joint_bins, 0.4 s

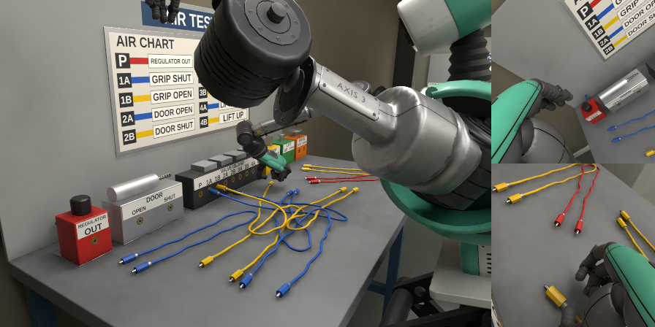R joints 107 19 -120 55 -91 105 0, 605 -282 28, 24 -28 -93, -78 -63 -2, 21, tips 17 22 106, 17 72 107, 6 44 74, -10 40 66, -21 39 59. L joints 133 45 -61 85 84 -115 37, 470 239 487, 0 0 -100, -100 0 0, 96, tips 15 12 123, 21 -106 124, 4 -106 125, -13 -107 122, -28 -104 102. Torso joints 195. Base. Camera 39 727 404, 54 -80 -27, -83 -56 0

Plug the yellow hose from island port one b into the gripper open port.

115 120 126 105 124 118 118 57 128 128 128 128 128 128 128 128 128 128 128 128 128 128 128 128 128 128 128 128 128 128 255 128 128 128 128 128 128 128 128 128 128 128 128 128 128 128 128 128 128 128
